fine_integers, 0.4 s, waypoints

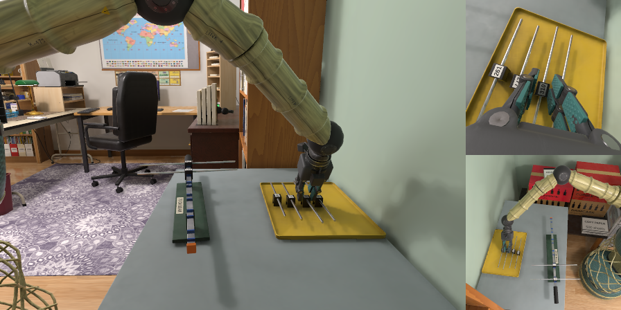R 944 -390 53, 29 48 -83, 86 -50 0, 27. Camera 310 -981 383, 52 82 -25, 85 -53 0
94380,-38996,5301,-23862,-13751,-7370,2716

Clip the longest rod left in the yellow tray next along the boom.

94488,-38997,5369,-23871,-13782,-7416,18
